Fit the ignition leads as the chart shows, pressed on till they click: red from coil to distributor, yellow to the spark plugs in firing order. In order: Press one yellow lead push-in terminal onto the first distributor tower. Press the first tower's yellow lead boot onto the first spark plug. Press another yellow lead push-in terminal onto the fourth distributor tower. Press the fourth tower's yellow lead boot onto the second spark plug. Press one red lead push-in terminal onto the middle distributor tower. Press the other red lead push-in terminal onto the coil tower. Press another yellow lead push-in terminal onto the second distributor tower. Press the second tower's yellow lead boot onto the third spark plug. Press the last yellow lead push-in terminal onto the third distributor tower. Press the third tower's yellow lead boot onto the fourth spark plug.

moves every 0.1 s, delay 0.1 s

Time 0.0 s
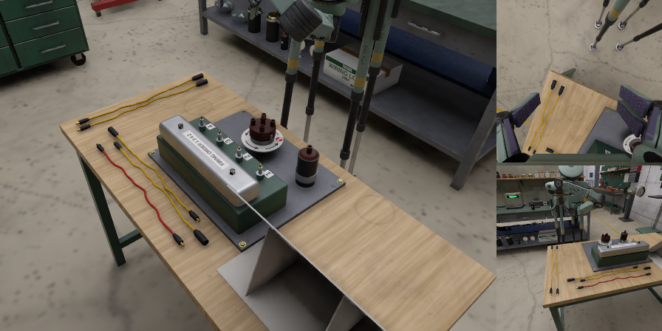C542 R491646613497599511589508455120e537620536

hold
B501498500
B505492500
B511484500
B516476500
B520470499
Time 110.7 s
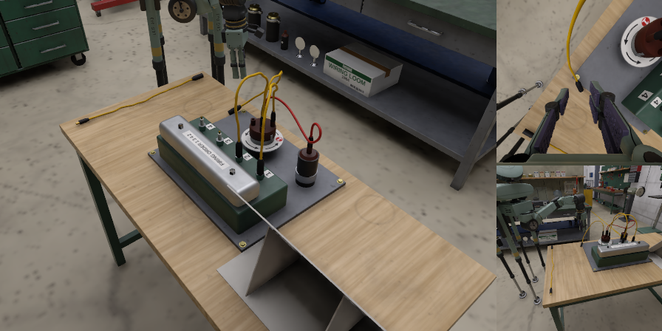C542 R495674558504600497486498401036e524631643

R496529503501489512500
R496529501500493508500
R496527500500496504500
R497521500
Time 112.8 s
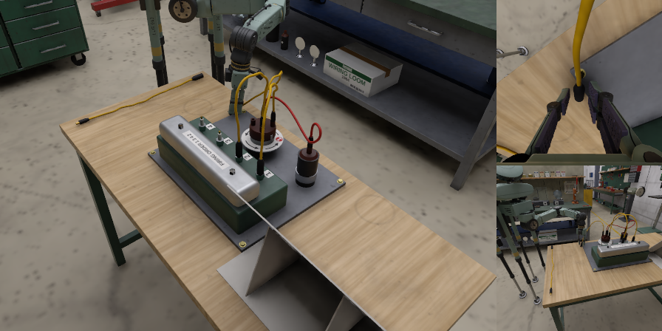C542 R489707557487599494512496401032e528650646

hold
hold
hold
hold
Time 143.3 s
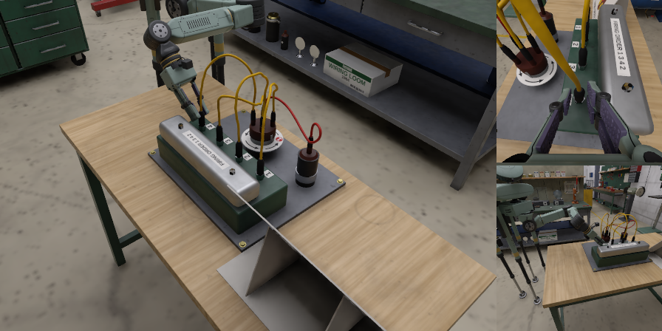C542 R463675507548572450428500430028e502637596

R486477533e503484509
R488479540e506481514
R490483544500500499500e506472520
R492487546e506474521
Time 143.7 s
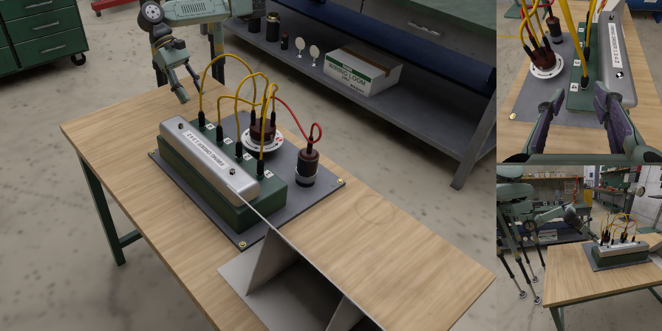C542 R458666521548572449428499431059e504628602

R495492540500499499500e506483517
R497494530
R498497517
hold
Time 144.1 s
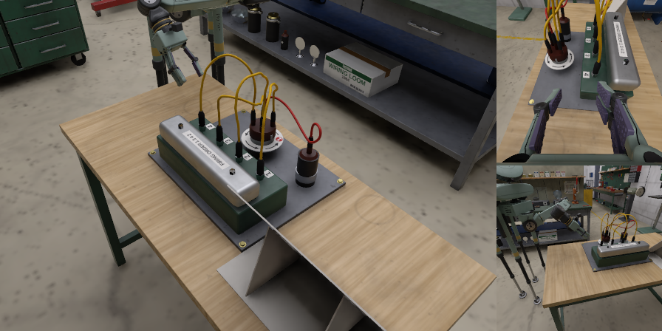C542 R456662535549570449428500431060e506624607

hold
hold
R500501500500500500500
hold
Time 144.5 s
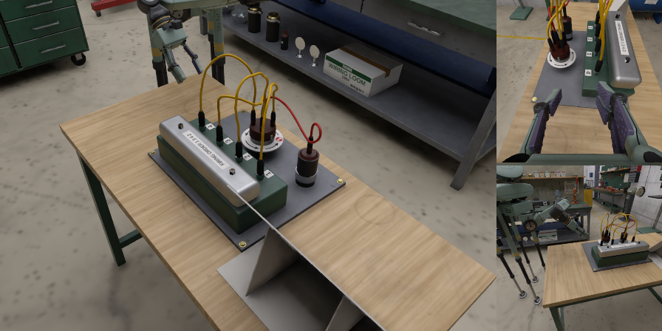C542 R455662536549571449428500430060e506624607

R500500500
hold
hold
hold
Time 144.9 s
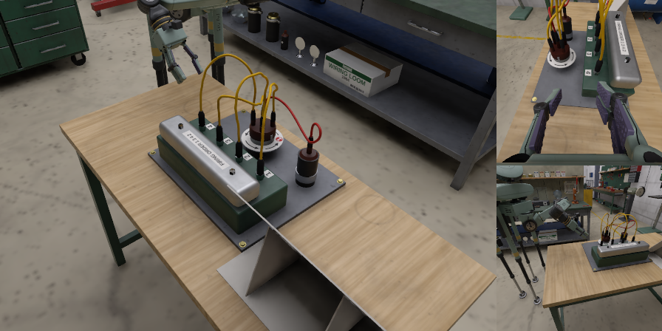C542 R455662536549571449428500431060e506624607

hold
hold
hold
hold
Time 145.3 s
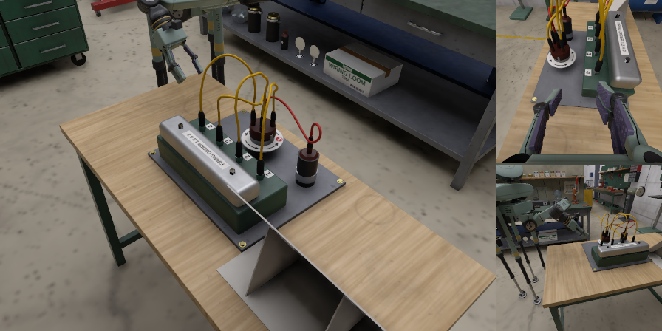C542 R455662536549571449428500430060e506624607

done
